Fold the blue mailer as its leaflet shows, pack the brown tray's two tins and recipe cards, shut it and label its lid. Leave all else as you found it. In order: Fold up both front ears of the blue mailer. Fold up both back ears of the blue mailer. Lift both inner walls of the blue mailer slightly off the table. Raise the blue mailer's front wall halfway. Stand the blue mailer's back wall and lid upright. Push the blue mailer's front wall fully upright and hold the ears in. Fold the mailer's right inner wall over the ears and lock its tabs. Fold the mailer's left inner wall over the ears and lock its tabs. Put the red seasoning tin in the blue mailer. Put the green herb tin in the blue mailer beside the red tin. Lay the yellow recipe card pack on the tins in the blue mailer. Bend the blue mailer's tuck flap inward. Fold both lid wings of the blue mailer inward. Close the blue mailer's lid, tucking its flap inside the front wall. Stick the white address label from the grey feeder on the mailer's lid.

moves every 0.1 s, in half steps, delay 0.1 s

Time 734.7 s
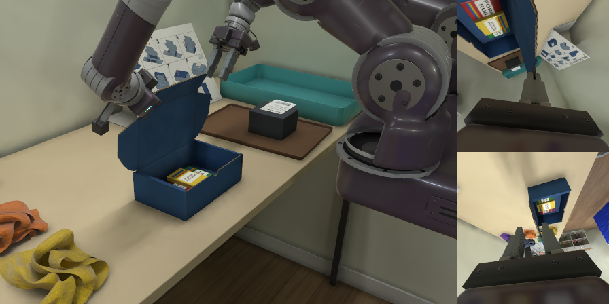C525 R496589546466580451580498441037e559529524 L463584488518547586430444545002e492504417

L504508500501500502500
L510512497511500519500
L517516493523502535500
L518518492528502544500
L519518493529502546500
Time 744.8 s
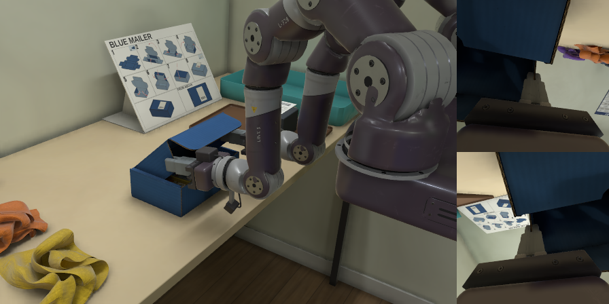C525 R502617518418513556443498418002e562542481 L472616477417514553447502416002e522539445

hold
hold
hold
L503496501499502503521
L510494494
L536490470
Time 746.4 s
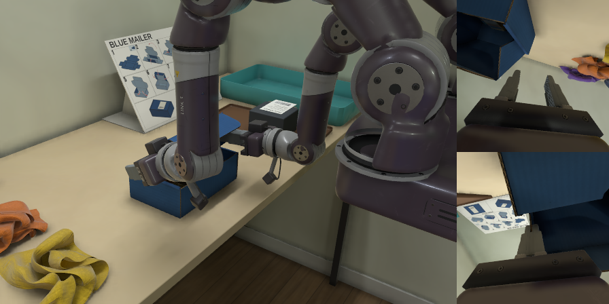C525 R501617517418514555444499417002e561542481 L459609461453547575423520439051e497514412

L475496584481546451515
L493500611482544453500
L502502619483542455507
L510514608485534462500
L517530589488524472500
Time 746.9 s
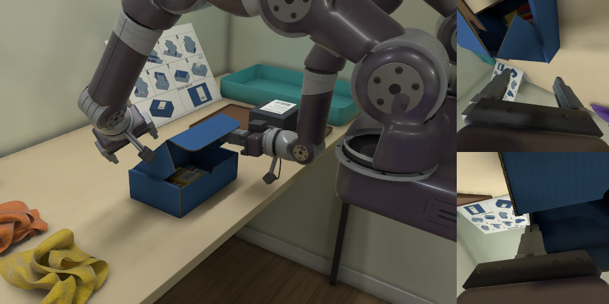C525 R501617517418514555444499417002e561541481 L454608484512567574419550468088e487517420

L524546569496512486500
R503498501501502502522 L529556553
R506494503 L524548533
R516492500 L515534514
R543488482e498486497 L509520504
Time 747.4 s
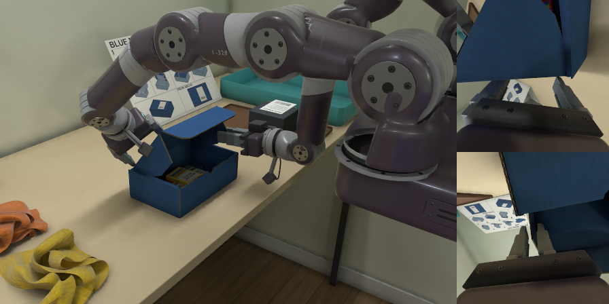C525 R501617518418514556443499417021e561541481 L458619501529568567423559475088e488539430

R568484470 L504506500
R579482500
R573478538499500498492
R553456543493500488500
R535434524484500477491 L504498502498500501500
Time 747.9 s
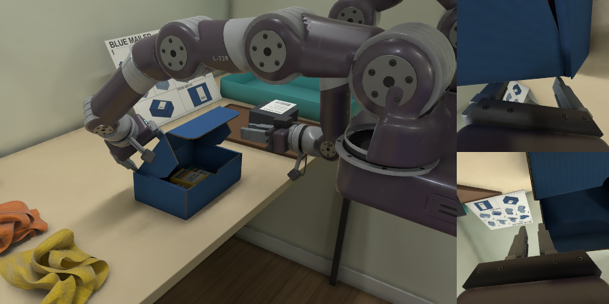C525 R517612518418515556444499417016e566536485 L459622502529567568423559475088e488542431

R517414497477500465500
R502404476473500458495
R481422451474500460500
R457450435478498466500
R434478423480498474500
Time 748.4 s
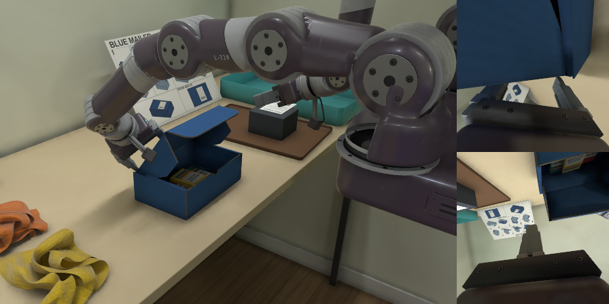C525 R521593516428549549444500417000e575497481 L460622502529568568423558474088e488542431

R419494413482500478500
R415500406485500479500
R418500404486498480500
R431504410486498485500
R445508421490498492500
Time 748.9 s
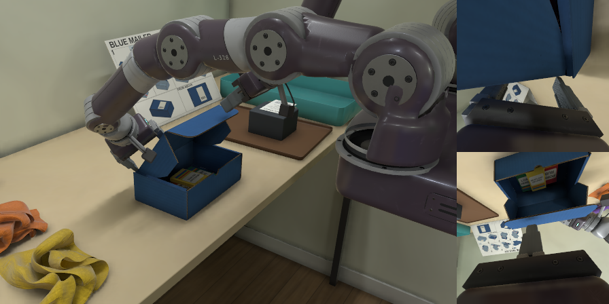C525 R501591494442570541443501418000e566488467 L460622502529568568423558474088e489542431

R453512432495498496500
R462514439497498499500
R478508462
hold
hold
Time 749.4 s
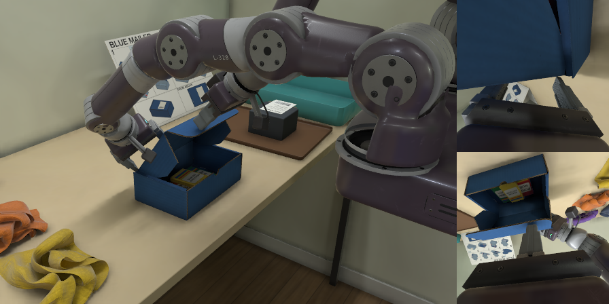C525 R489594478445574538444501417000e556491458 L459622502529568568423558474088e489542431

hold
hold
hold
R499498503
hold
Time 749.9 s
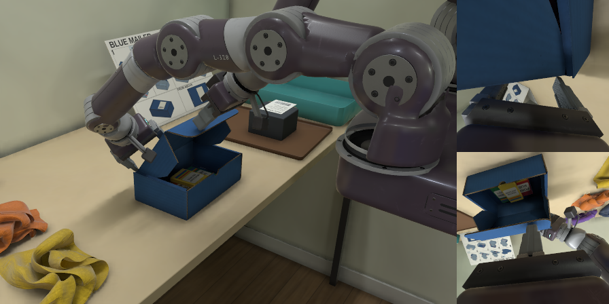C525 R489594478444574538444500417000e556491458 L460622502529568568423558474088e489542431

hold
hold
R508504498500498500500 L518474487500498500500
R512514497500494500500 L533458476500494500500
R518536494 L524474481
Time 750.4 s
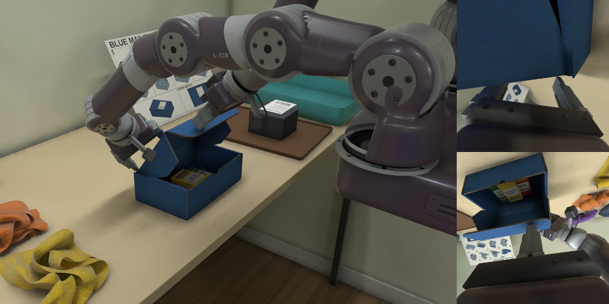C525 R489594478444574537445500417000e556492459 L461621501528568568423559474088e488538431

R521558492 L510504494
R511568496 L498520501
R501566502 L497518502500502500500
R498556504 L500510500502504503500
R496546505 L506504499502506508500
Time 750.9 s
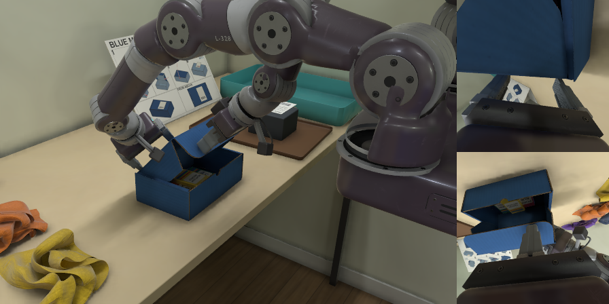C525 R491609477444574536446500416000e552503458 L463621499527568568424558472088e489534430

R496536505 L508502498503508510500
R495530507 L508504498503510510500
R493524508 L507506496502508508500
R491520508 L507508496501508506500
R493516504 L507508496502508508500
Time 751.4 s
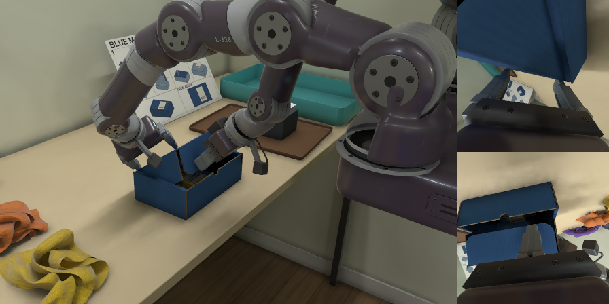C525 R490619478444574536446500416000e548512459 L463622499526568569418553480088e489535430

R498516501 L509508495503510510500
R503512498 L509508495503510510500
R505508497 L510508494501510509500
R505504497 L511508496501510509500
R506500499 L510506497502510511500
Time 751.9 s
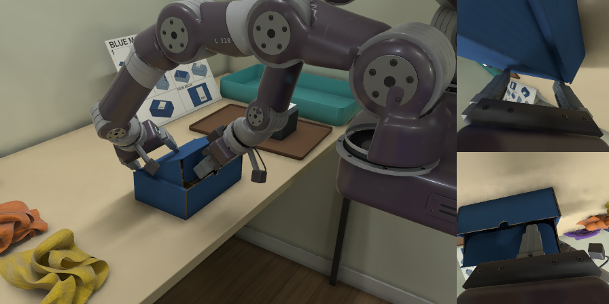C525 R490623478444574536446500416000e547516459 L464623498527567569413548488088e489535430

R506498499 L507508496502508508500
R509496495 L507508496502508508500
R516488491 L505508497502510511500
R526478489 L505510497503510512500
R544474509 L503512498502510511500
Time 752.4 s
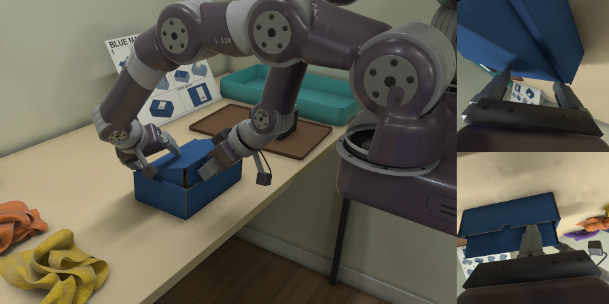C525 R492623476443574536446500416000e548515457 L465624497527567569409542496088e489536430

R561472536e538468526 L503514498502510511500
R572470560 L503514498502508511500
R577470573 L502514499502508511500
R577470576 L502512499503508510500
R571474570502502499500 L503512498503508510500
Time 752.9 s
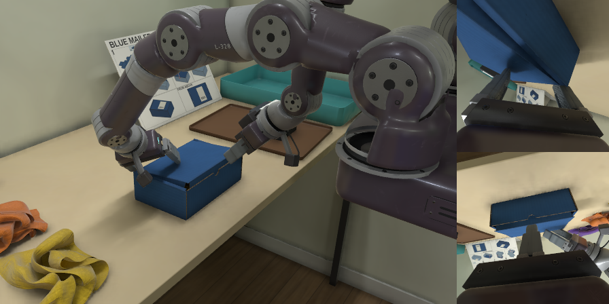C525 R508616486443574535447499415000e558506465 L464627497527567569406534504088e489538429

R546482543 L503510498502506508500
L503510498501504506500
R504498502 L502510496
L501512497
hold
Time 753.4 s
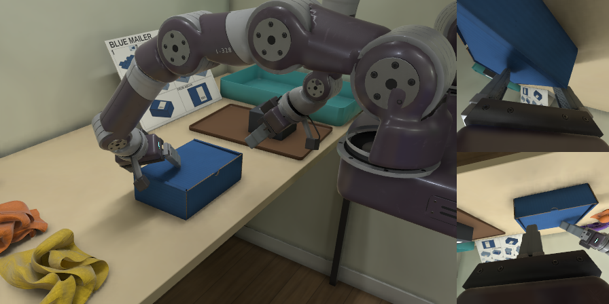C525 R518612495443574536446500416000e564502472 L465628496528567569405529510089e488540429

hold
hold
hold
R528504551494516517510 L492494507
R554508600486534536509 L483476507499500505494
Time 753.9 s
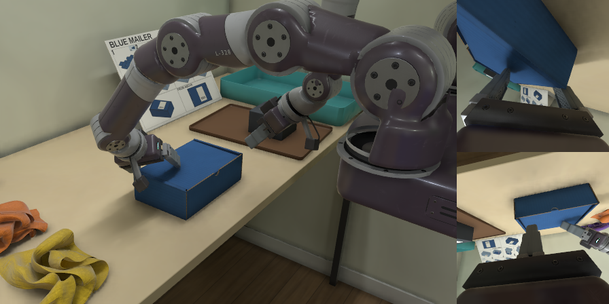C525 R518612496444574536446500416000e564502472 L465628496528566569405530510089e488541429

R571510621481540543500 L484446496500502507500
R574510619481538543504 L496426473498508508473
R575510616482538545500 L520428451497522515500
R574510614481536546504 L540440437495534524472
R573512617479534547500 L550446431495542526500
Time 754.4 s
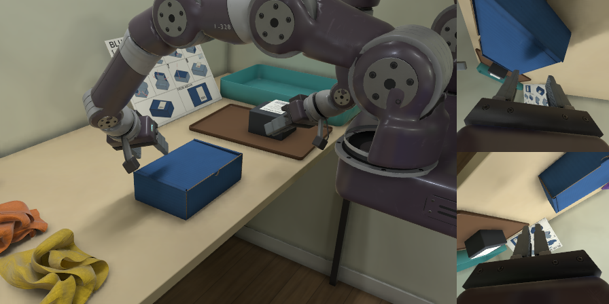C525 R533615525433558546429464440012e576513495 L463615492528569566404523516056e488526427

R571512618479532547504 L552448430494544525472
R571512618478530550500 L553450432494544525500
R572512615478528550505 L548452435494542525500
R573510613478524550500 L531470459496528516500
R572510615476522551504 L515488482
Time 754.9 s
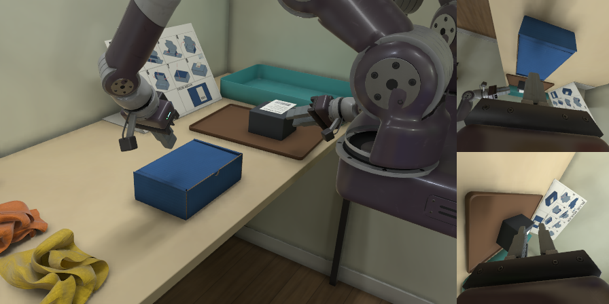C525 R550619556425537555441425470025e597529517 L475602474531580552413501550000e495502421

R569512615475520552500
R568512616475518552504 L499500498
R568510613476516551500
R568508604477514548500
R545504562486508531500
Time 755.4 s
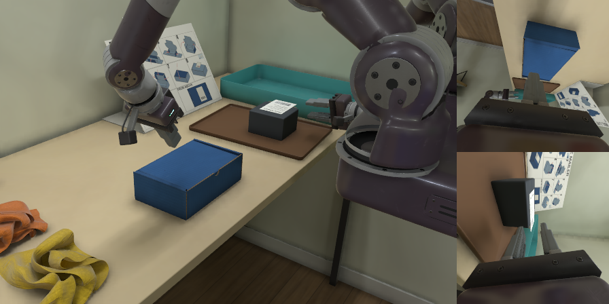C525 R568622588423514562481402498033e613550528 L477601473531581550416500554000e496500420

R518500519
hold
hold
hold
R502498499
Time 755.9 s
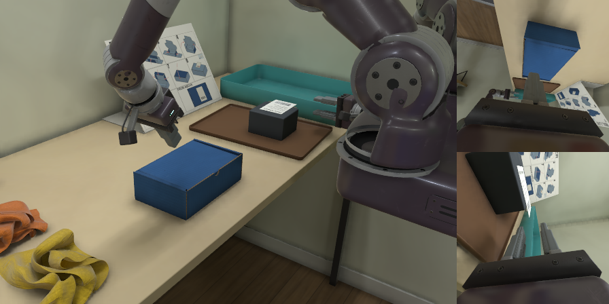C525 R573623596423507564495400504033e616557529 L477601472532581549416500554000e496500420

R490504506
R467516515
R453520523500500500497
R455510526
R461502525500502500497
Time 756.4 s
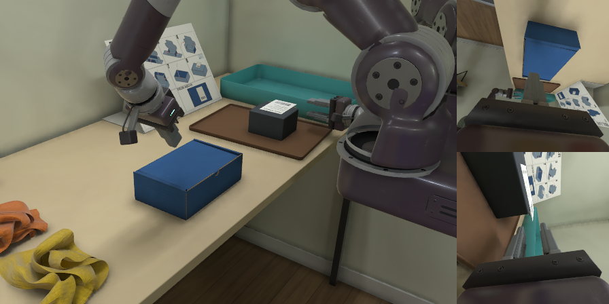C525 R567626600423507564495400504030e612562530 L477601472532581549416500554000e496500420

R466498525
R467496526500502500496
R467496526
R473496521
hold
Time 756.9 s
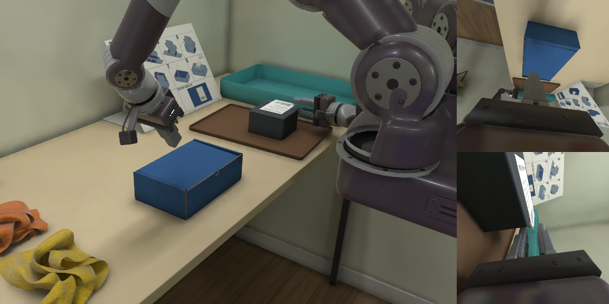C525 R557627607424507564495400505023e606566531 L477601472532581549416500554000e496500420

R497496499500500500500
hold
R501496497500500500477
hold
hold
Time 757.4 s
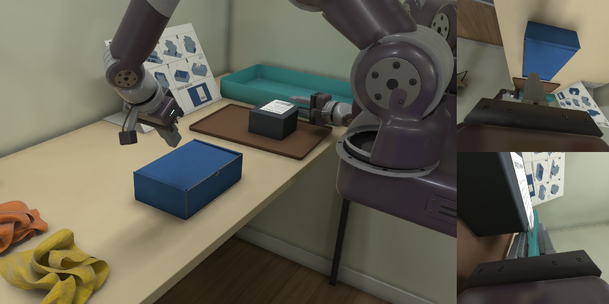C525 R556627609424507564494400505019e605567531 L477601472532581549416500554000e496500420

hold
hold
hold
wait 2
R501494497
R501486497
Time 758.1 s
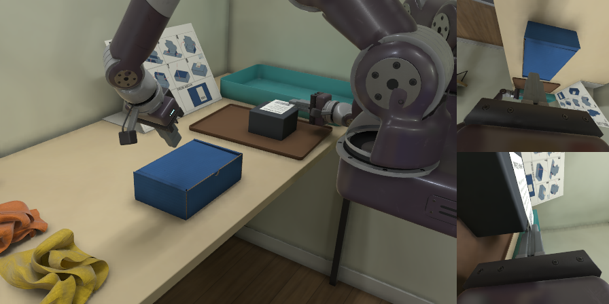C525 R556626609424507564495400505000e605567531 L477601472532581549416500554000e496500420

R501472497
R501458497
R496448489
R485442474
R482450473
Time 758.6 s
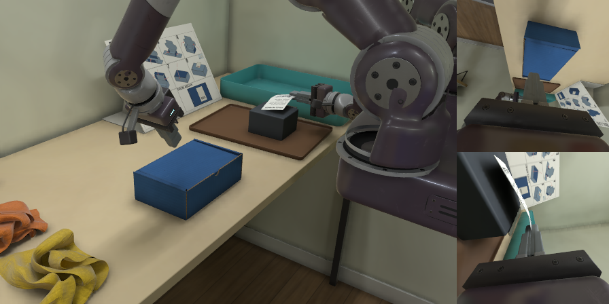C525 R555618607424508565494400505000e604558532 L477601472532581549416500554000e496500420

R488472484
hold
hold
hold
hold
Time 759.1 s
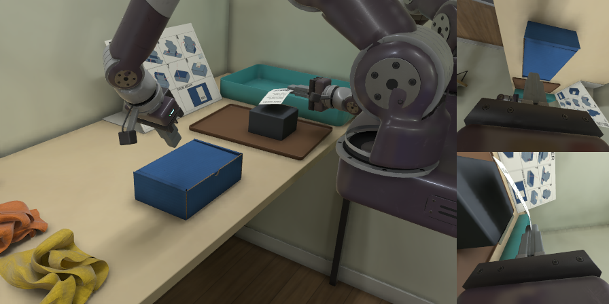C525 R553613604424507564494400505000e603550532 L477601473532581549416500554000e496500420

hold
R499496494
hold
hold
hold
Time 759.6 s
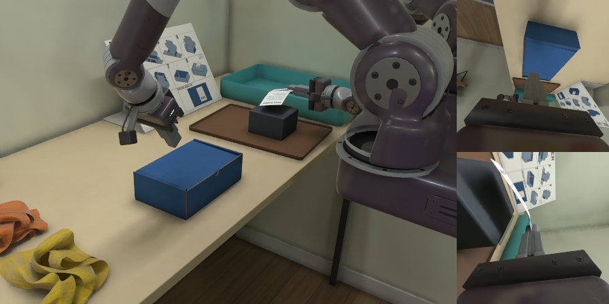C525 R553613604424507564494400505000e602550532 L477601472532581549416500554000e496500420

R479476459515482482500 L515486514524496502512
R456456421531466461500 L530474531548490507523
R447448406538458457500e489418477 L534470534555486514500
R446452404540456458500 L533470532553486520510
R447456406541454460500 L532470535552484525500
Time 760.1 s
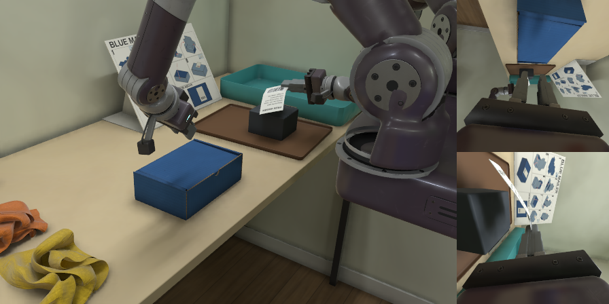C525 R545605589414516548472406480000e601538529 L482596479522564574413478545033e499499418

R447458408542452461500 L526472533547482528500
R447466408543450466500 L515486517527486519500
R448468410546450471500 L506494503511494507500
R449470409545448474500
R449472409546448475500
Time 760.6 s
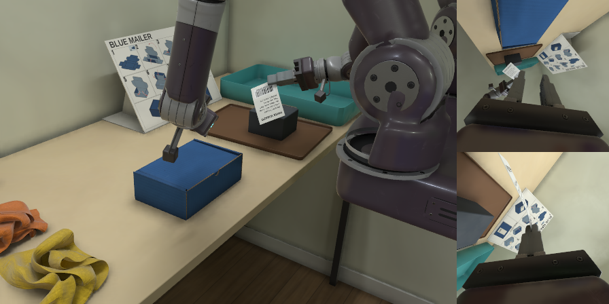C525 R531596565407531518465435432000e596520521 L487592484505544590415455527033e504502418

R450474411546448480500
R450478411545446483500
R451480413545444485500
R451482413547444489500e470476464
R454486413546444492500e468480465
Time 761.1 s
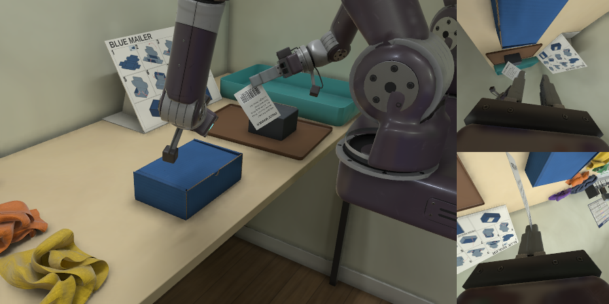C525 R518591542411545490498475403000e588509513 L487592484505544590415455527033e504502418

R454488413544444493500e467482468
R452490414545442494500e465486467 Le497500502
R453494416544442500500
R455496415542440501500
R456496417542440501500
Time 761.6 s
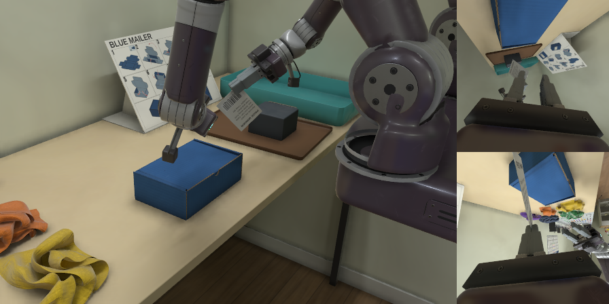C525 R505589520424557468548514413000e580505504 L487592484505544590415455527033e504502418

R456500417540440505500
R454502418539440507500
R457506419537440508500
R461506425535444508500
R477504453522464506500
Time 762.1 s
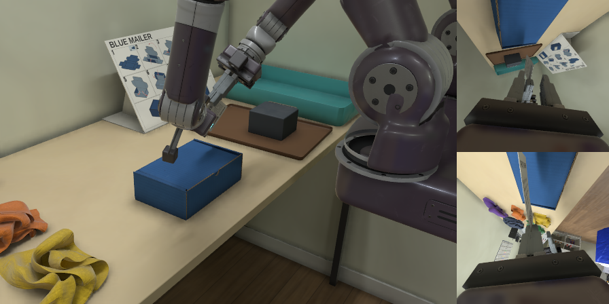C525 R493591498444569454582542462000e569504496 L487592484505544590415455527033e504502418

R493498483
hold
hold
hold
hold
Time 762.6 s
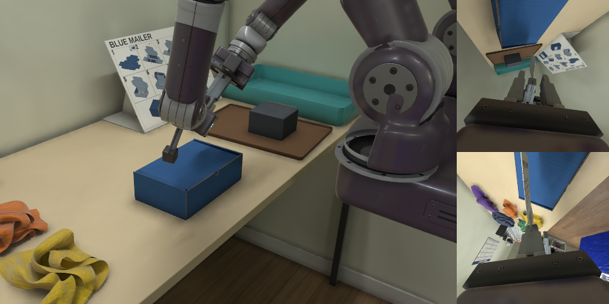C525 R491591494447571453585546474000e566505493 L487592484505544590415455527033e504502418

R502500499
hold
hold
hold
R503498501 L503510521
L505522544500500500497
